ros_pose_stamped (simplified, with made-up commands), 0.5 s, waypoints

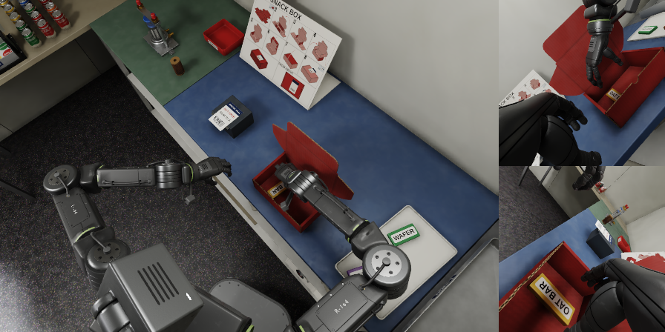R 539 -10 952, 14 -6 -99, 39 92 0, 80, tips 12 -7 104, 18 86 105, 3 86 105, -11 86 102, -23 83 88. L 441 174 1009, 16 -9 -98, -85 49 -18, 40, tips 13 -14 105, 18 -66 106, 3 -66 105, -11 -66 102, -23 -68 92. Base. Camera 165 -218 1979, 33 31 -90, 48 -87 -12
right_pose: {position: {x: 0.5390, y: -0.0100, z: 0.9520}, orientation: {x: 0.201, y: 0.977, z: -0.013, w: 0.075}}
right_gripper: {position: 0.0800}
right_thumb: {thumb_x: 0.0122, thumb_y: -0.0070, thumb_z: 0.1043}
right_index: {index_x: 0.0177, index_y: 0.0857, index_z: 0.1054}
right_middle: {middle_x: 0.0030, middle_y: 0.0855, middle_z: 0.1048}
right_ring: {ring_x: -0.0108, ring_y: 0.0860, ring_z: 0.1024}
right_little: {little_x: -0.0233, little_y: 0.0828, little_z: 0.0885}
left_pose: {position: {x: 0.4408, y: 0.1741, z: 1.0089}, orientation: {x: -0.497, y: 0.863, z: -0.079, w: 0.045}}
left_gripper: {position: 0.0396}
left_thumb: {thumb_x: 0.0130, thumb_y: -0.0136, thumb_z: 0.1047}
left_index: {index_x: 0.0183, index_y: -0.0659, index_z: 0.1059}
left_middle: {middle_x: 0.0029, middle_y: -0.0658, middle_z: 0.1050}
left_ring: {ring_x: -0.0106, ring_y: -0.0658, ring_z: 0.1020}
left_little: {little_x: -0.0234, little_y: -0.0678, little_z: 0.0917}
base: {forward: 0.0000, left: 0.0000, turn_left: 0.000}

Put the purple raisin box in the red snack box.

right_pose: {position: {x: 0.4563, y: -0.2062, z: 0.9776}, orientation: {x: 0.280, y: 0.957, z: -0.020, w: 0.070}}
right_gripper: {position: 0.0804}
right_thumb: {thumb_x: 0.0122, thumb_y: -0.0073, thumb_z: 0.1048}
right_index: {index_x: 0.0177, index_y: 0.0853, index_z: 0.1049}
right_middle: {middle_x: 0.0031, middle_y: 0.0860, middle_z: 0.1051}
right_ring: {ring_x: -0.0109, ring_y: 0.0861, ring_z: 0.1024}
right_little: {little_x: -0.0238, little_y: 0.0855, little_z: 0.0868}
left_pose: {position: {x: 0.4407, y: 0.1735, z: 1.0088}, orientation: {x: -0.497, y: 0.863, z: -0.078, w: 0.046}}
left_thumb: {thumb_x: 0.0131, thumb_y: -0.0134, thumb_z: 0.1047}
left_index: {index_x: 0.0182, index_y: -0.0659, index_z: 0.1058}
left_middle: {middle_x: 0.0029, middle_y: -0.0660, middle_z: 0.1052}
left_little: {little_x: -0.0231, little_y: -0.0676, little_z: 0.0917}
base: {forward: 0.0001, left: 0.0001, turn_left: 0.000}
